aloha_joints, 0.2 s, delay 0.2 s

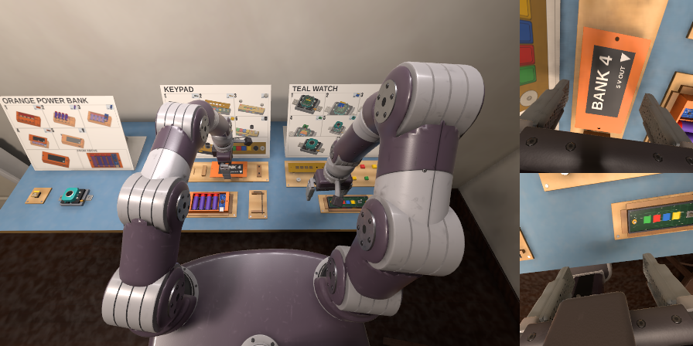R joints 9 12 28 121 0 18 -9, 339 -234 143, 0 0 -100, 0 -100 0, 94. L joints -11 56 16 71 0 37 98, 539 94 49, 0 0 -100, -100 6 0, 94. Torso joints 715. Base. Camera 13 -5 798, 54 -3 -84, -6 -100 0
[-0.196, 0.973, 0.272, 1.236, -0.001, 0.654, 1.708, 1.00, 0.158, 0.206, 0.493, 2.120, -0.003, 0.316, -0.155, 1.00, 0.715, 0.000, 0.000, 0.000]

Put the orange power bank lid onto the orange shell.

[-0.196, 1.009, 0.278, 1.216, -0.001, 0.631, 1.709, 1.00, 0.158, 0.206, 0.493, 2.121, -0.003, 0.315, -0.155, 1.00, 0.715, 0.000, 0.000, 0.000]
